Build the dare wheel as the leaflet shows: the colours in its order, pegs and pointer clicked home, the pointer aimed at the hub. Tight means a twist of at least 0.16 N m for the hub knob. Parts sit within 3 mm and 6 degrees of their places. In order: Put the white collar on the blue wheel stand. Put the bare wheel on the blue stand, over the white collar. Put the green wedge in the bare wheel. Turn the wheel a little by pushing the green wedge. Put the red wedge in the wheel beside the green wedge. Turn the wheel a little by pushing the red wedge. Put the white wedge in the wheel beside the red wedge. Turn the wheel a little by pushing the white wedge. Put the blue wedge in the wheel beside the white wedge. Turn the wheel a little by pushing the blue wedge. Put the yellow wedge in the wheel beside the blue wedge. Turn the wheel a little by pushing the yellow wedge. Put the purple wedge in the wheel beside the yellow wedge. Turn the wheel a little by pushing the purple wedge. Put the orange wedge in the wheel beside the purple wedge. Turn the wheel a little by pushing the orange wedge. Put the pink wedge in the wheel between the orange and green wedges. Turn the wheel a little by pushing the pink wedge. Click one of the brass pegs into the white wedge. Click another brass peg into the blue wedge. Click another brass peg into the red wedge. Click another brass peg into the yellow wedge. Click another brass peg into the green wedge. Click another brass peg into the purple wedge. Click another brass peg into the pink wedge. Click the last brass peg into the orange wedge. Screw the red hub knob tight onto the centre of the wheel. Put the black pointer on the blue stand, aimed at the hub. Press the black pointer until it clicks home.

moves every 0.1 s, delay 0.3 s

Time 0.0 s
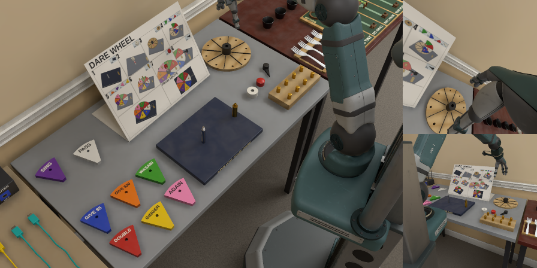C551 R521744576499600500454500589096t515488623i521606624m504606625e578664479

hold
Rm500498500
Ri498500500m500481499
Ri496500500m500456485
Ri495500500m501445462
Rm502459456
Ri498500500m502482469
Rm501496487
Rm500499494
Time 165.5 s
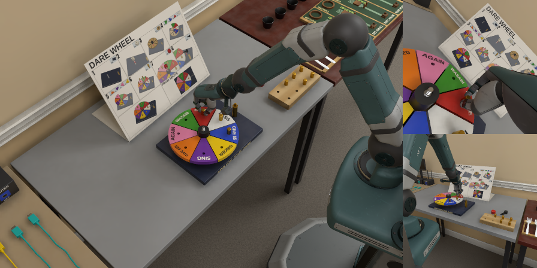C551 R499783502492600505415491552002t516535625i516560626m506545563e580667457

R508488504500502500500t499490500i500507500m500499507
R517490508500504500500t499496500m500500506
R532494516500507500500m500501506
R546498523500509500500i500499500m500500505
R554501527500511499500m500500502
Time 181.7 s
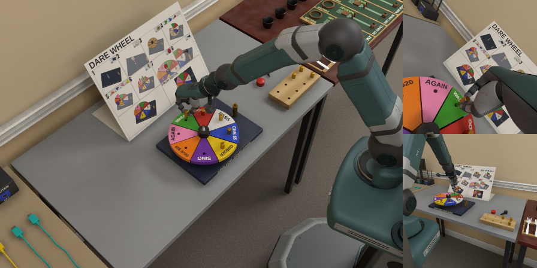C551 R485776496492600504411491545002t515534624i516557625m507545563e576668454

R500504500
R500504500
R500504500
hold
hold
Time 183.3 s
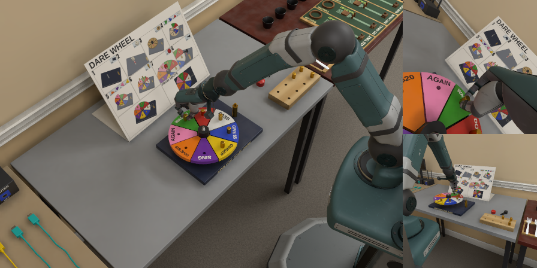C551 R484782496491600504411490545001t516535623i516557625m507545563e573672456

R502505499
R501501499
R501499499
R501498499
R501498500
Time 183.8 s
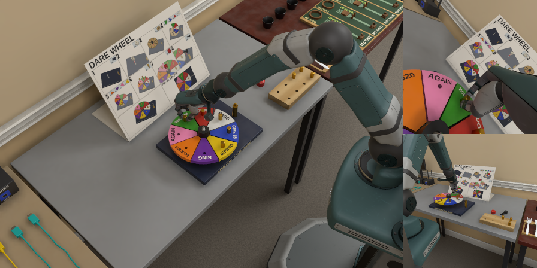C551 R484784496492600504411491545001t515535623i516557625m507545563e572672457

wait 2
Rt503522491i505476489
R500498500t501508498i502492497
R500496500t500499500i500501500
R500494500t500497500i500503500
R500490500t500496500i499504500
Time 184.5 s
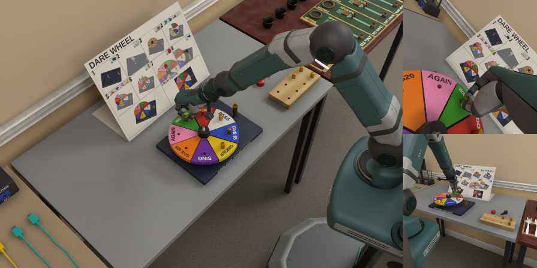C551 R484783496492600504411491545001t516535623i516557625m507545563e573672456

R502487500t500488500i499513499m500499505
R508486503500501500500t500491500m500499504
R517489509500503500500t500494500i500508500m500499508
R532492518500506500500i500502500m500500506
R546496525500509500500m500500506
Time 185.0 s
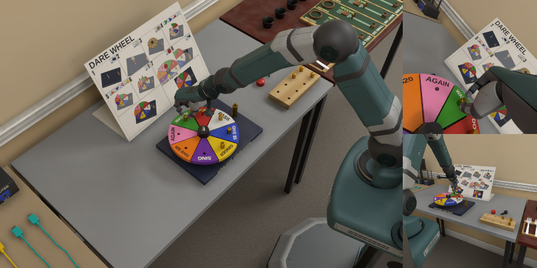C551 R485778496492600504411491545014t515526624i515567625m507544565e576669455

R554498529500511500500i500499500
R557500530500511499500
R557500531500512499500
R558500532500513499500
R558500532500514499500
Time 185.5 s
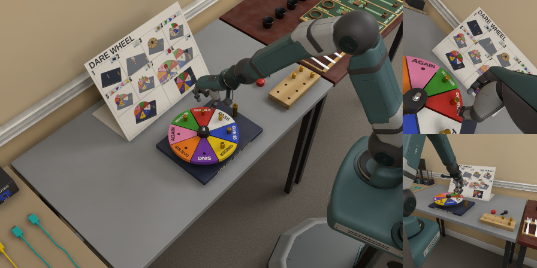C551 R504775506492600505418491556020t515523624i515571625m507543573e586663456

R559501532500514499500
R559500533500514499500
R559500533500515500500
R559500533501515500500
R560500533501515499500
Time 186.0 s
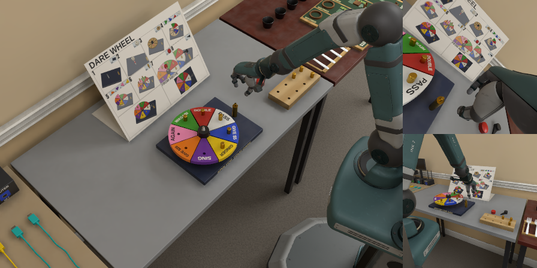C551 R537775523494600506435491576019t515523624i515571625m507543574e601658457

R560500533500515499500
R561501532500516499500
R561500532500516499500
R560501532500515499500
R558508531501514499500
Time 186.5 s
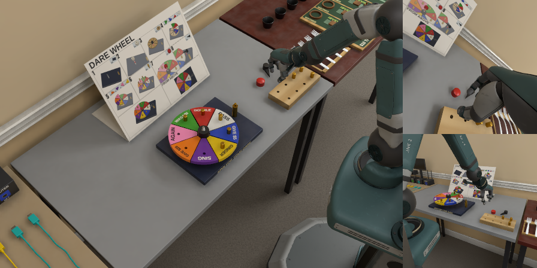C551 R568775540496600508459491591019t515523624i515571625m507543574e609658460

R552515528501512499500
R537519519500508499500
R521520510500505500500
R509513504
R504505502
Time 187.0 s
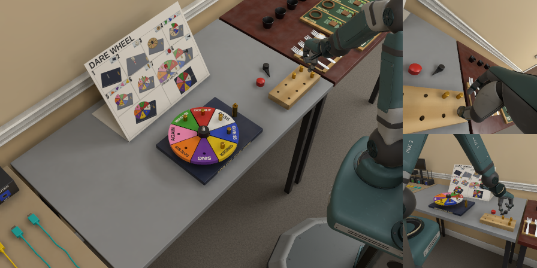C551 R596779555498600508483491598019t515523624i515571625m507543574e615661470

hold
hold
hold
hold
R500509500t500504500i500496500
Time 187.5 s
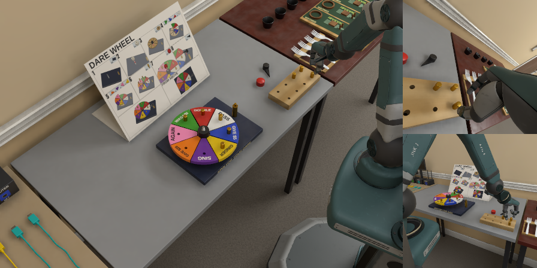C551 R599784556498600508486491599019t515523624i515571625m507543574e615663473

R500518500
R500521500i500496500
R500518500t500503500i500496500
R500511500i500496500
Rt500503500i500496500
Rt500503500i500496500
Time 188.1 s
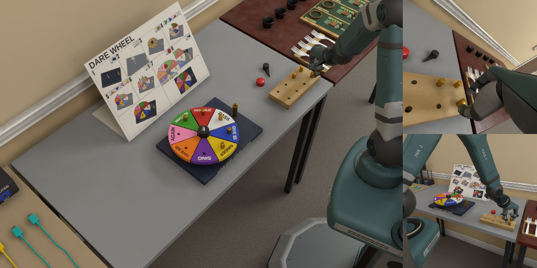C551 R599791556498600508486492599014t515527624i515567625m507543574e614667479

Ri500496500
Rt499503500i500496500
Rt499503500i500496500
Rt500503500i501495500
Rt500503500i500495500
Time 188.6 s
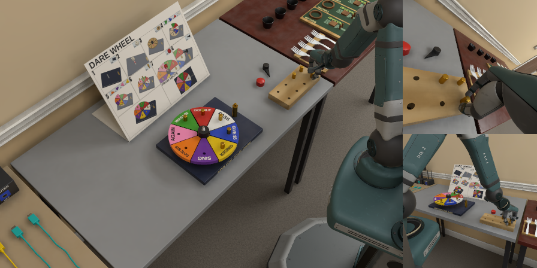C551 R599793556498600508486491599007t516530624i515561625m507543574e614667480

Ri500497499
Rt501507498i501492497m500500498
Rt501513496i502488495m500500497
Rt501514495i502487495m500500497
Rt501514495i502486495m500500497
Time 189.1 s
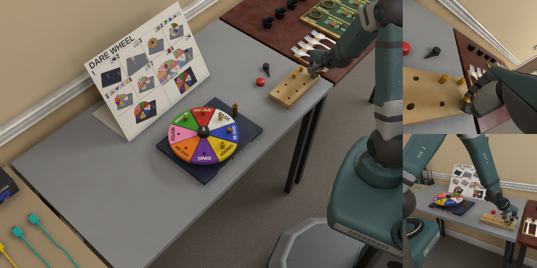C551 R599793556498600509486491599003t515532624i516558626m507544574e614667480

R500498500t502514496m500500497
R500490500m500500497
R499480499m500500497
R497465496500499500500
R493453493500498500500m500500497
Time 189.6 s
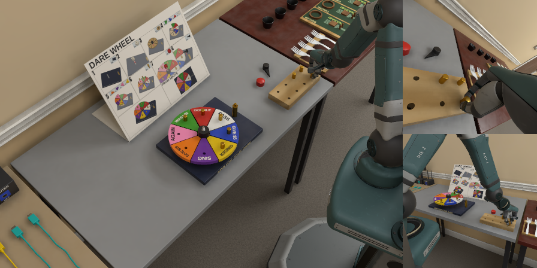C551 R599792556498600508486491599002t515533624i516557625m507544569e615666478

R486451486500496500500
R478457479500494500500m500500497
R468474470500491500500
R460491462499488500500
R455499460499487500500m500501499
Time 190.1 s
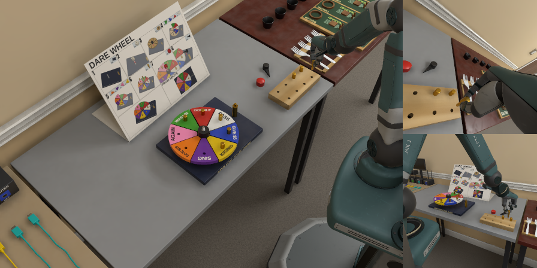C551 R595771552498600509482491598002t515533624i516557625m507544565e616656458

R454501458500486500500
R454501457500485500500
R453501457499485500500
R452501457499484501500
R453500457499484501500
